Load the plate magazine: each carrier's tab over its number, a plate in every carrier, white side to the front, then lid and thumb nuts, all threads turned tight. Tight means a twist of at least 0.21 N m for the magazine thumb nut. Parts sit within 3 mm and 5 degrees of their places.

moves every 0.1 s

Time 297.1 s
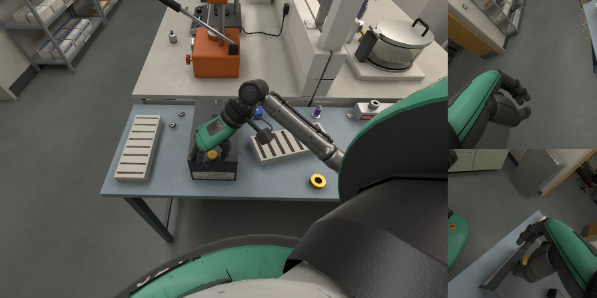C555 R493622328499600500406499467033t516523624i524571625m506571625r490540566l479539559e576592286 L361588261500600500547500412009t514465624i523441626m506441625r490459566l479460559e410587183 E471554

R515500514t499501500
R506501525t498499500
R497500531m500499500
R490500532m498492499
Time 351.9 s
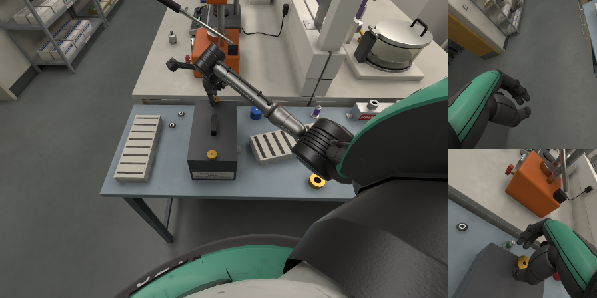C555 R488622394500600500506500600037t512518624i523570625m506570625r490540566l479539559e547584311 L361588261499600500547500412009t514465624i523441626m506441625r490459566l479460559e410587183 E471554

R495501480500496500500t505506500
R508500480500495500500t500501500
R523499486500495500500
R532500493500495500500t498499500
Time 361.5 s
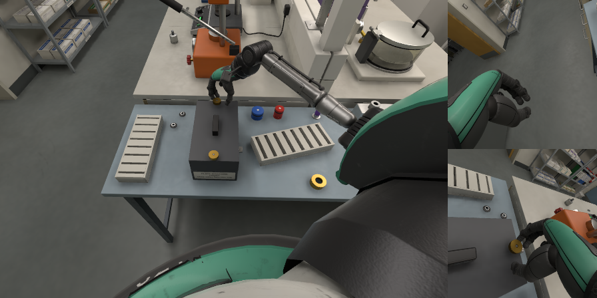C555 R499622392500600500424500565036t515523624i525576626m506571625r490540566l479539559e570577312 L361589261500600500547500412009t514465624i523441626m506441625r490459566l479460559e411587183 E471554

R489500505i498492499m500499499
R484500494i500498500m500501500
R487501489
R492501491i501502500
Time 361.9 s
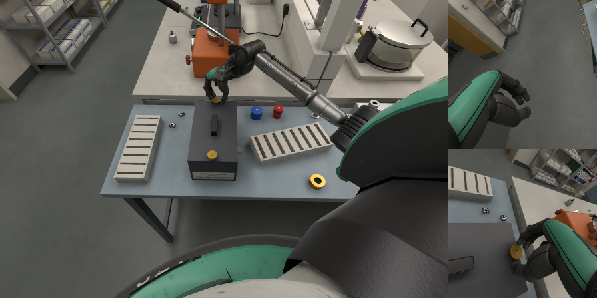C555 R494623391500600500424500565032t515523624i524570625m506570625r490540566l479539559e566578312 L361588261500600500547500412009t514465624i523441626m506441625r490459566l479460559e410587183 E471554

Ri500501500m500501501
hold
hold
hold
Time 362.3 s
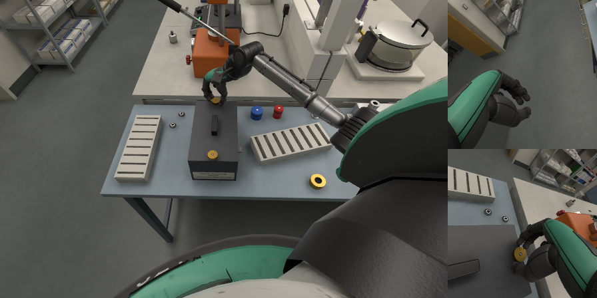C555 R493623390500600500424500565033t515523624i524571625m506571626r490540566l479539559e566578312 L361588261500600500547500412009t514465624i523441626m506441625r490459566l479460559e410587183 E471554

R501500501t500502500i500498500m500497500
R502500501t500505500i500496500m500494500
Ri500496500
Rt500504500i500496500m500494500
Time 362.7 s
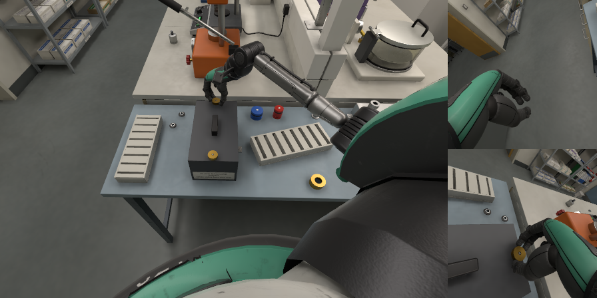C555 R494623391500600500424500565025t515526624i524567625m506566626r490540566l479539559e566578312 L361588261500600500547500412009t514465624i523441626m506441625r490459566l479460559e410587183 E471554

Rt500499500i500496500m500494500
R500500500500501500500i500501500m500494500
R500500500500505500500t500507498i500498499m500497498
R501499500500510500500t501520494i499492497m500492495r500501498l500500498
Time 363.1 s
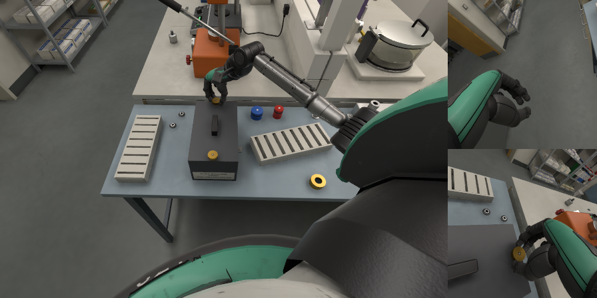C555 R494623391500600500426500567023t515526624i524566625m506563626r490540566l479539559e567578312 L361588261500600500547500412009t514465624i523441626m506441625r490459566l479460559e410587182 E471554

R501499500500516500500t503529490i498487496m500488493r500500497
R500498500500521500500t503522493i498490497m500489495l501500497
R500498500500523500500t504522493i498490497r500500497
R500498500500523500500t506525491i498488496m499487494r500500497l501501498
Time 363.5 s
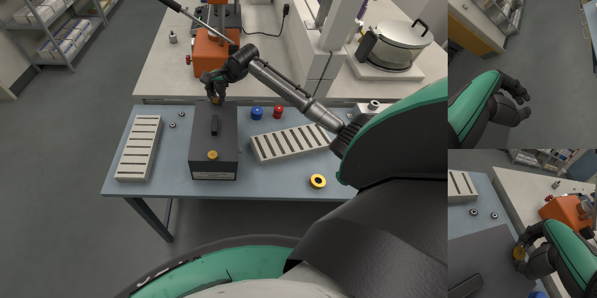C555 R494623391500600500447500585020t512529624i524564625m507563625r490540563l479539556e565581310 L361588261500600500547500412009t514465624i523441626m506441625r490459566l479460559e410587183 E471554

R500498500500523499500t507528489i498487496m498485493l501501498
R500498500500522499500t508530488i498487496m498484493r500500497l500500498
R501498501500518499500m499485493l500500498
R501498501501514500500t510530488r500501497l500500498
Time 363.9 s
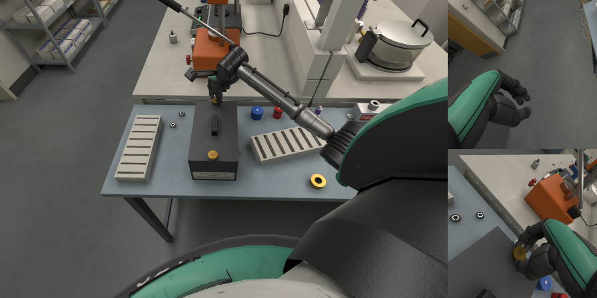C555 R494623390500600500474500597018t511529623i524564625m505562625r490540559l479540554e561584308 L361588261500600500547500412009t514465624i523441626m506441625r490459566l479460559e410587183 E471554

R501499501501508500500
R501499501500503500500r500501498l500501498
hold
hold
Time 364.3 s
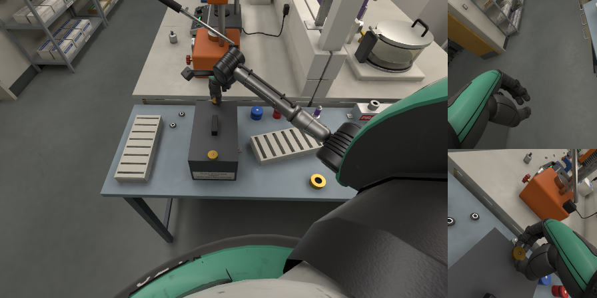C555 R494623391500600500480500598018t511529624i524563625m506562625r490541557l478541551e560584308 L361588261500600500547500412009t514465624i523441626m506441625r490459566l479460559e410587183 E471554

R500499501500505500500t512530488i497487495r500501499l500501499
R500499501500511500500
R500499501500517499500
R500499500500521499500t513530488m499486494r499501499
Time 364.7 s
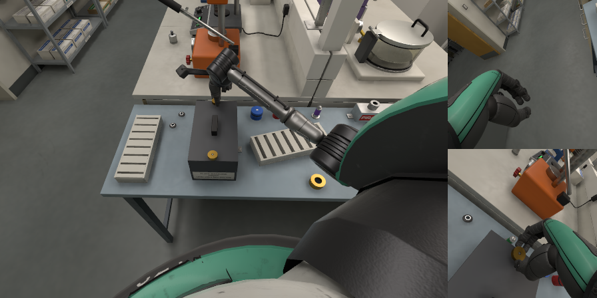C555 R494623391500600500498500600018t511529624i524563624m506562625r490542556l478542551e557585308 L361588261500600500547500412009t514465624i523441626m506441625r490459566l479460559e410587183 E471554

R500499500500523500500
R500499500499523500500
R500499500499523499500
R499499500500522499500t514531487i497486495m500489495
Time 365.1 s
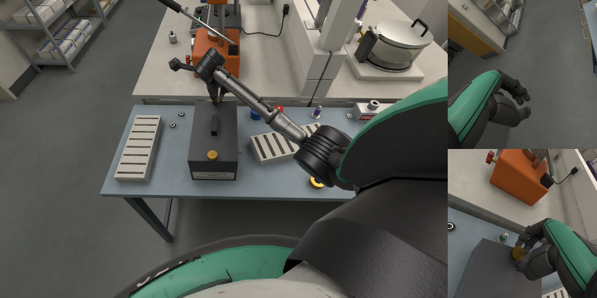C555 R494623391500600500530500595016t511530623i524564624m505559624r489543556l478542551e549586308 L361588261500600500547500412009t514465624i523441626m506441625r490459566l479460559e410587183 E471554

R498499500500518500500
R497499501500513500500t515531487i497485494m500493496
R496499501500508500500
Rt516530487i497484494m501495498
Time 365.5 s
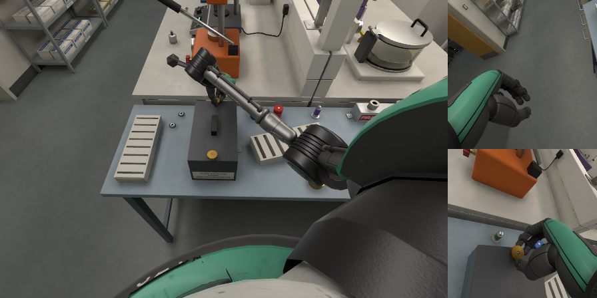C555 R494623390500600500545500589014t510531623i524564624m505557623r489543556l478542551e543586309 L361588261500600500547500412009t514465624i523441626m506441625r490459566l479460559e410587183 E471554

hold
hold
R496500502t509515496i498491498m500497499
Rt499500500i501500500m499500500
Rt500499500i500501500m499501500
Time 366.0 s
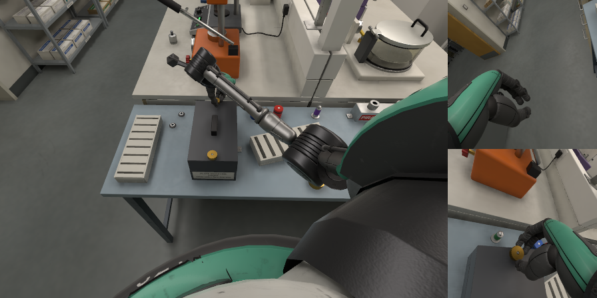C555 R494623391500600501546499589017t509530623i524565625m505558624r489543556l478542551e543586309 L361588261500600500547500412009t514465624i523441626m506441625r490459566l479460559e410587183 E471554

R496501502499498500500t501499500i500502500m499502500
R496501501499491500500t502499500i500502500m500503500e509499502
R497501501500483501500t502498500i500503500m500503500
R498501500500474501500t505492500i500508500m501511500r500500503l500499503
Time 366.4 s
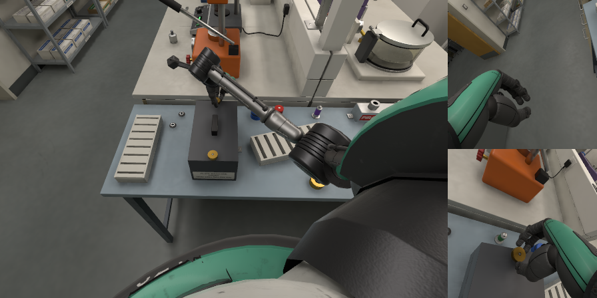C555 R494623391500600500531500595024t509526623i524568625m505562624r489543556l478542551e547585309 L361588261500600500547500412009t514465624i523441626m506441625r490459566l479460559e410587183 E471554

R500500500500467501500t507492501m501514501r500499503
R501500500500463500500t507493501i500504501m502513501r500498507l501498506
R501500500500463500500t503499501i500500501m501504501r500499504l501499503
R500500500500463501500t500501500i500499500
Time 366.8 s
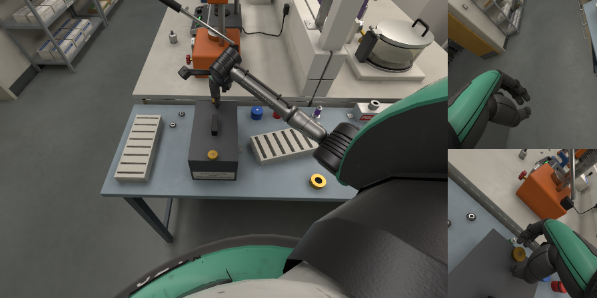C555 R494623391501600500480500598040t516519625i524573626m506575625r490541562l478540556e558584308 L361588261500600500547500412009t514465624i523441626m506441625r490459566l479460559e410587183 E471554

R500500500500462501500m500498500r500500502l500500502
R500500500500463501500e521485508
R501500500500465501500m500499500r500500502
R501499500500471501500r500500502l501500502
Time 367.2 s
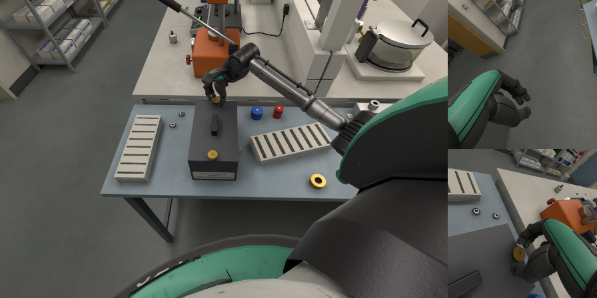C555 R494623391501600501435500576037t515521624i524573625m506573625r490541564l478540558e567579311 L361588261500600500547500412009t514465624i523441626m506441625r490459566l479460559e410587183 E471554

R500500500500478501500
R500500500500488501500
Rr500499501
hold
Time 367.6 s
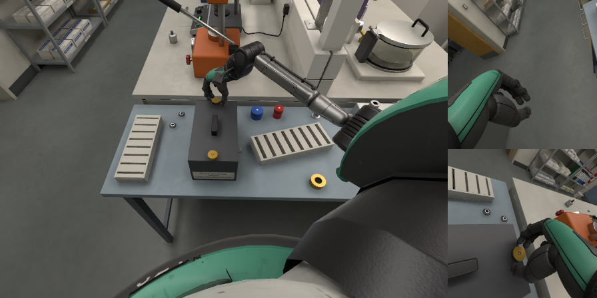C555 R494623391500600501424499565037t515521624i524573625m506573625r490540566l479539559e567577313 L361588261500600500547500412009t514465624i523441626m506441625r490459566l479460559e410587183 E471554

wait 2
R500500499499500500500t500502500i500498500m500498500
R500500499499500499500t500504500i500496500m500495500
Rt500504500
Rt500504500i500496500m500495500
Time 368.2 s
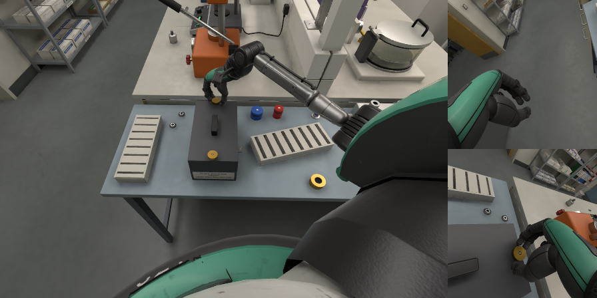C555 R494623391500600500424501565030t515524624i524569625m506569625r490540566l479539559e567577313 L361588261500600500547500412009t514465624i523441626m506441625r490459566l479460559e410587183 E471554

Rt500504500i500496500m500495500
R500500500500501500500t500504500i500496500m500495500
R500499500500505500500t500504500i500496500m500495500
R500499499500510500500t500499500i500498500m500501500
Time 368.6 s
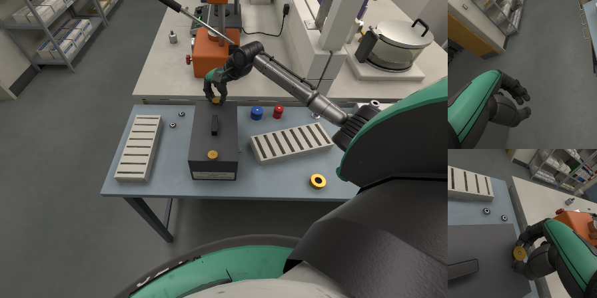C555 R494623391500600500426501568023t515527624i524566625m506564626r490540566l479539559e567577312 L361588261500600500547500412009t514465624i523441626m506441625r490459566l479460559e410587183 E471554

R501499499500516500500t501511497i499496499m500495498r500500499l500500499
R501499500500520500500t503523492i498490497m499489495r500500497l500500497
R500499500500522500500t504527490i498488496m499486494
R500499500500523499500t504521493i498490496m499489495r500500497l501501497
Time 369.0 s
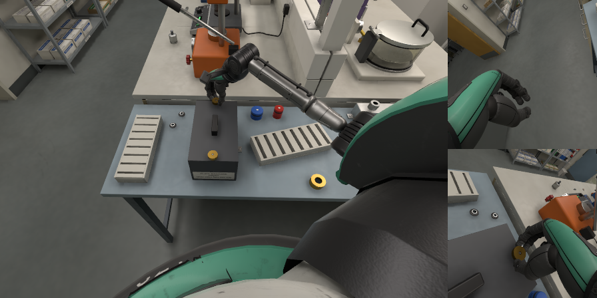C555 R494623390500600499446500584020t513529623i524565625m506564625r490540563l478540557e566580310 L361588261500600500547500412009t514465624i523441626m506441625r490459566l479460559e410587183 E471554

R500499501500523499500t506523492i498489496m500488495r500500497l501501498
R501499501500522499500t507526491i498488496m499486494l501501498
R501499500500519500500t509529489i498487496m499485494r500500497l500500498
R501499500500514500500t511529489l500500498
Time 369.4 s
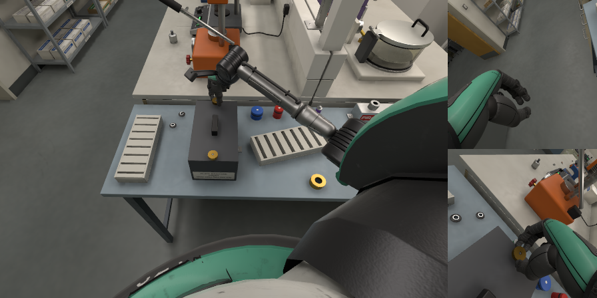C555 R494623390500600499474500597018t509530623i525563624m505563625r490540560l479541554e562583309 L361588261500600500547500412009t514465624i523441626m506441625r490459566l479460559e410587183 E471554

R501499500500508500500r500501497l500500498
Rt513528488i496487495m500486493l500501498
hold
Rt515528488m500485493r500501498l500501498
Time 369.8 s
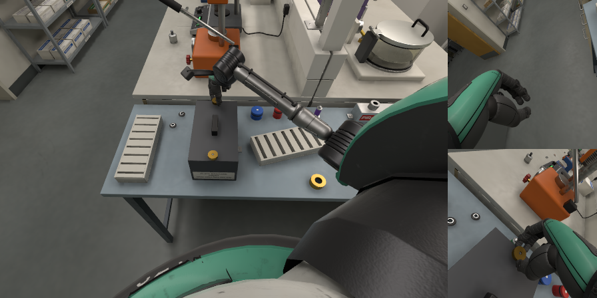C555 R494623390499600500480500598018t509531623i524564625m505563625r490541558l478541552e561583309 L361588261500600500547500412009t514465624i523441626m506441625r490459566l479460559e410587183 E471554

hold
R499499500500503500500i497484494m500489495r500501499
R498499500500507500500
R498500500500511500500m500491496r500502500
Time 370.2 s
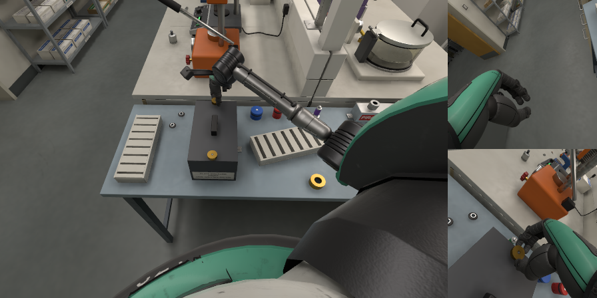C555 R494623390500600500485500599017t511531623i524565625m505560624r490542556l478542551e560584309 L361588261500600500547500412009t514465624i523441626m506441625r490459566l479460559e410587183 E471554

R498500500499513500500
R498500500499511499500
R498500500500509499500t515528488
hold
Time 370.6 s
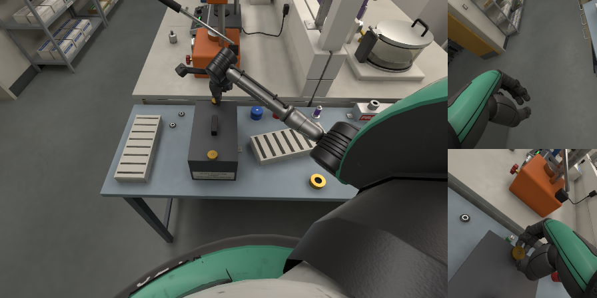C555 R494623391500600499500501600015t510531623i524564625m505559623r490543556l478542551e557584309 L361588261500600500547500412009t514465624i523441626m506441625r490459566l479460559e410587183 E471554

R497500499
hold
Rt516528488i497483494m500494498
Rt512521493i498487496m500496498
Rt504507498i499495499m500499499
Rt500499500i500501500m500501500
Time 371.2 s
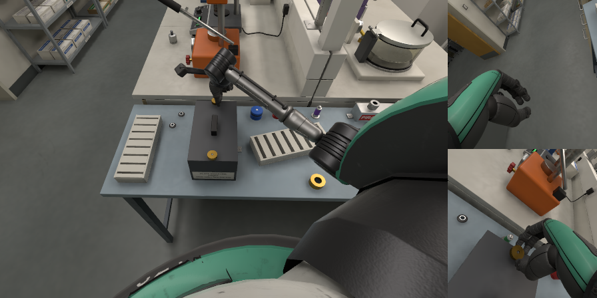C555 R494623390500600500501500600016t510531623i524565625m505558623r490543556l478542551e556585309 L361588261500600500547500412009t514465624i523441626m506441625r490459566l479460559e410587183 E471554

Rt500499500i500501500m500501500
Rt501499500i500502500m500502500
Rt502499500i500503500m500503500
Rt503494500i500506500m500509501r500499501l500499501
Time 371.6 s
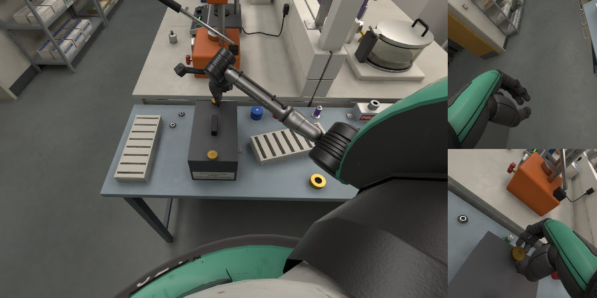C555 R494623390500600500501500600022t510528623i524568625m505562623r490543556l478542551e556585309 L361588261500600500547500412009t514465624i523441626m506441625r490459566l479460559e410587183 E471554

Rt505491500i500507500m501513501r500500503
Rt506491501i500504500m501513501r500498506l500499504
Rt503496501i500501500m501506501r500499503l501497505
Rt501500501r500497504l501499506
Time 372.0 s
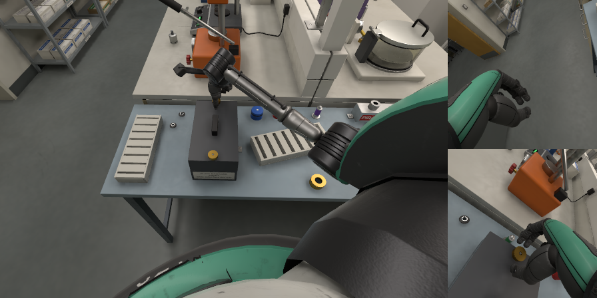C555 R494623390500600500501500600040t515519624i524573625m506574625r490541561l478539555e556585309 L361588261500600500547500412009t514465624i523441626m506441625r490459566l479460559e410587183 E471554

Rm500498501r500499505
R500500500500499500500l500501503
R500500500500492500500r500500502l500500502
R500500500500484500500r500500501
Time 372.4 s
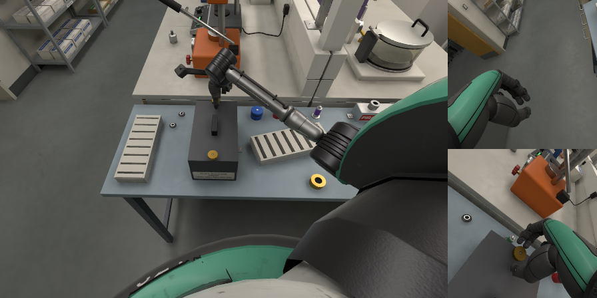C555 R494623390500600500494500600037t515520624i524573625m506572625r490540565l478539559e557584309 L361588261500600500547500412009t514465624i523441626m506441625r490459566l479460559e410587183 E471554

R501500501500475501500
R501499501500470501500
R501499500500472501500
R500499500500479501500
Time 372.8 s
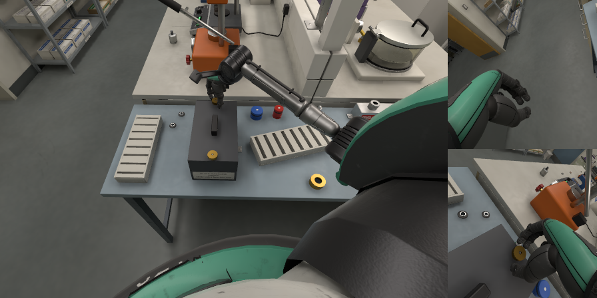C555 R494623390500600499457501590037t515520624i524573625m506572625r490540566l478539559e564582310 L361588261500600500547500412009t514465624i523441626m506441625r490459566l479460559e410587183 E471554

R500499500500489501500
hold
R500500500
hold
Rt500503500i500499500m500497500
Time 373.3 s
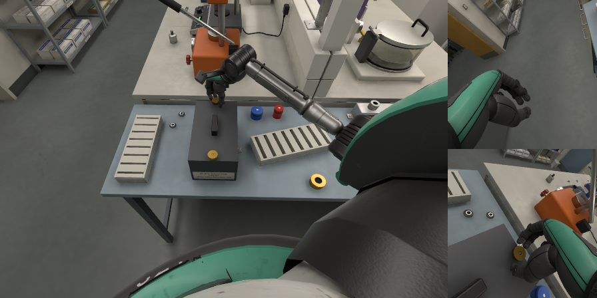C555 R494623390500600499451500587037t515521624i524573625m506572625r490540566l478539559e565581310 L361588261500600500547500412009t514465624i523441626m506441625r490459566l479460559e410587183 E471554

Rt500505500i500496500m500495500
R499500500501500499500m500495500
Rt500504500i500496500m500495500
Rt500504500i500496500m500495500
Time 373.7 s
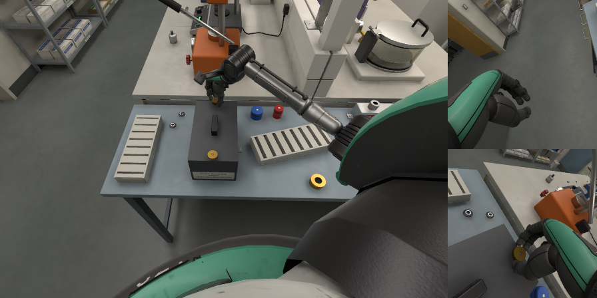C555 R494623391501600500451500587026t515526624i524568625m506566625r490540566l478539559e565581310 L361588261500600500547500412009t514465624i523441626m506441625r490459566l479460559e410587183 E471554

Rt500504500m500495500
Rt500499500i500496501m500495500
R500500500500505500500i500496501m500500499
R500500500500510500500i500495500m500500499
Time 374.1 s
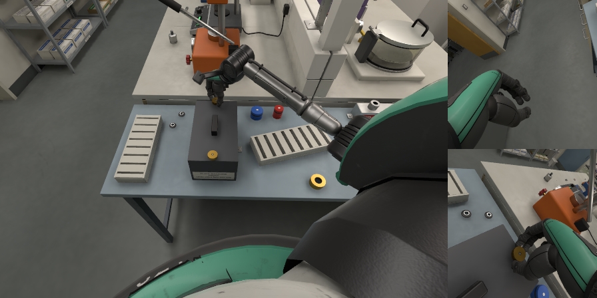C555 R494623391500600500455500590024t515525625i524564626m506564626r490540566l478539559e565581310 L361588261500600500547500412009t514465624i523441626m506441625r490459566l479460559e410587183 E471554

R500500499500516500500t500506499i499497499m500496499
R501500499500520500500t501514497i499494498m500492498r500500498l501500498
R501500499499523500500t502518495i498492497m500490497r500500497
R501500499499523499500t503520494i498490496m500489495l501500497
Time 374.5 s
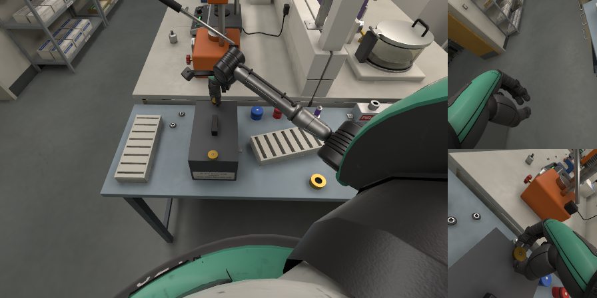C555 R493623390500600500483500599020t513528624i524563625m506564626r490540564l479539558e561584309 L361588261500600500547500412009t514465624i523441626m506441625r490459566l479460559e410587183 E471554

R501500500500523499500t505522493i498488496m499487494r500500497
R502500499500522499500t506525492i498487496m499485493r500500497l500500498
R502500499500518499500t509528490i497487495m499483492l500500498
R501500499500513499500t510530488i496485494m499482491r500500497l500500498
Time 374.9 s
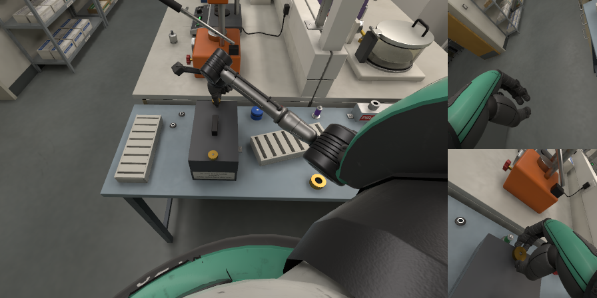C555 R494623390500600500511500599018t510529624i525562625m507563625r491540561l479539555e554585308 L361588261500600500547500412009t514465624i523441626m506441625r490459566l479460559e410587183 E471554

R501500499500508500500t511530488l500501498
Rt512529488r500500497l500501498
Rt514529488r499501498l500501498
hold
Rt511522493i497489496m499486494r500501499
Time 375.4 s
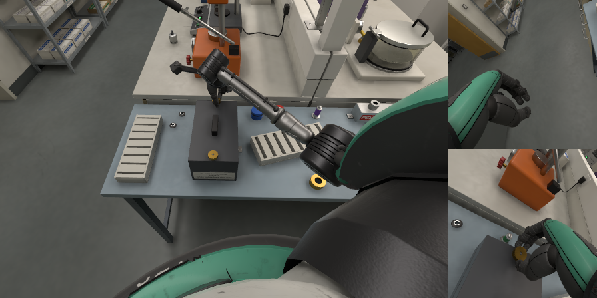C555 R493623390500600500515500599018t509530623i525562625m506563625r490541557l478541552e552586308 L361588261500600500547500412009t514465624i523441626m506441625r490459566l479460559e410587182 E471554

R502500500t504508498i499496499m500495498r501500500
Rt500499500i500501500m500501500r501499501l500500501
Rt500499500i500501500r500499501
Rt500499500i500502500m500502500
Rt500498500i500501500m500502500
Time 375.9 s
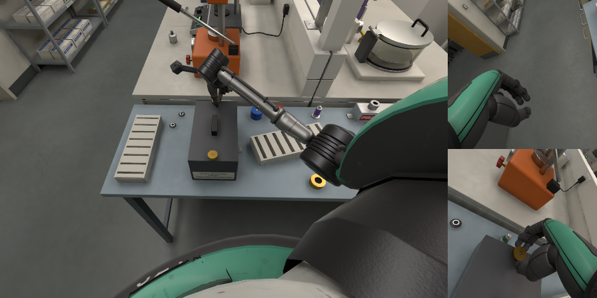C555 R494623390500600500516500599023t509527623i525565625m506565625r491540558l478541553e552586308 L361588261500600500547500412009t514465624i523441626m506441625r490459566l479460559e410587183 E471554

Rt501495500i499505500m500506500r500500501l500499501
Rt504490501i500512500m500511500r500500502l500500502
Rt505486501i499516500m500515500r500501504l500500502
Rt504485501i499515500m500515500r499501504l500500502
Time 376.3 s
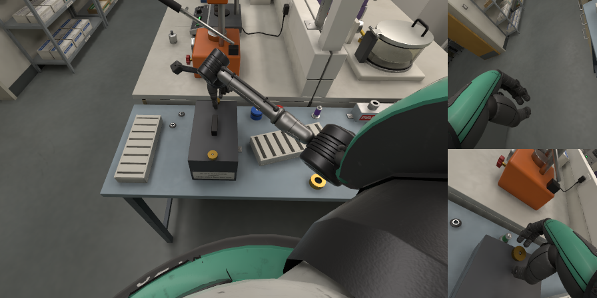C555 R494623390500600500515500599048t513516624i525579625m506579626r491540561l478540555e552586308 L361588261500600500547500412009t514465624i523441626m506441625r490459566l479460559e410587183 E471554

Rr500500504
Rt501495500r500499503l500500502
Rt501499500r500500502
Rr500500502
R500499500l501499503
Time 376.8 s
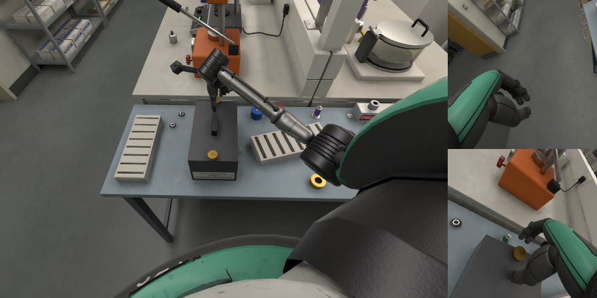C555 R494623390500600500515500599062t515509625i524585625m506585625r490540566l478540557e552586308 L361588261500600500547500412009t514465624i523441626m506441625r490459566l479460559e410587183 E471554

R500498500
R500495501
R500484500
R500472499e502493508
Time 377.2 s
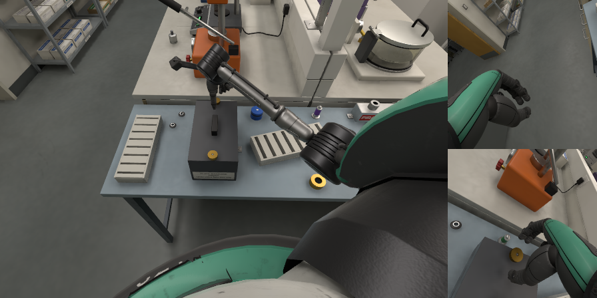C555 R494619390500600500515500599062t515509625i524585625m506585625r490540566l479539560e552585309 L361588261500600500547500412009t514465624i523441626m506441625r490459566l479460559e410587183 E471554

R501457495
R501448489
R501446476
R502451467
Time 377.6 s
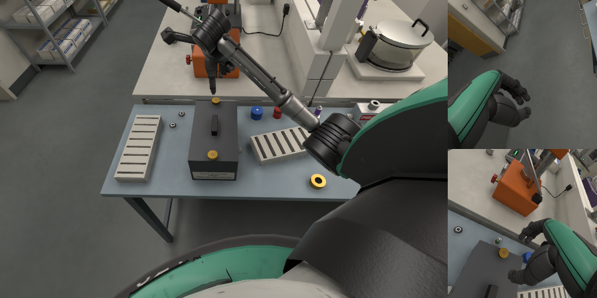C555 R494598383500600501516500599062t515509625i524585625m506585625r490540566l479539560e553582312 L361588261500600500547500412009t514465624i523441626m506441625r490459566l479460559e410587182 E471554

R502461468
R502472476
R501486487
hold
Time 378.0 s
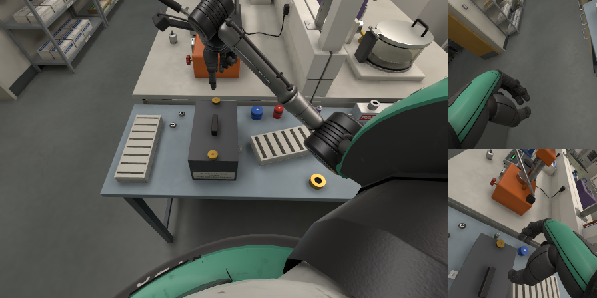C555 R494588375500600500516500599062t515509625i524585625m506585625r490540566l479539560e554582312 L361588261500600500547500412009t514465624i523441626m506441625r490459566l479460559e410587183 E471554

R500500500
hold
hold
hold
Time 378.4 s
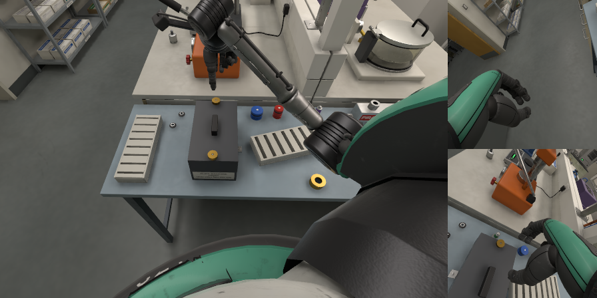C555 R494588375500600500516500599062t515509625i524585625m506585625r490540566l479539560e554581312 L361588261500600500547500412009t514465624i523441626m506441625r490459566l479460559e410587183 E471554

hold
hold
hold
hold
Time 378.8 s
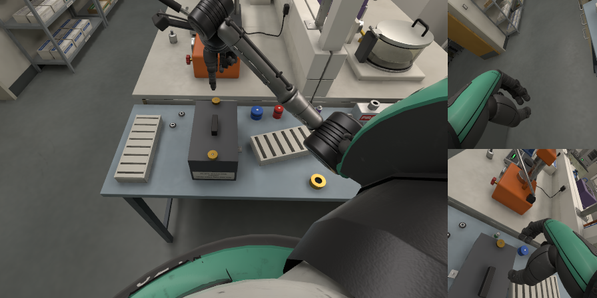C555 R494588375500600500516500599062t515509625i524585625m506585625r490540566l479539560e554581312 L361588261500600500547500412009t514465624i523441626m506441625r490459566l479460559e410587183 E471554

done
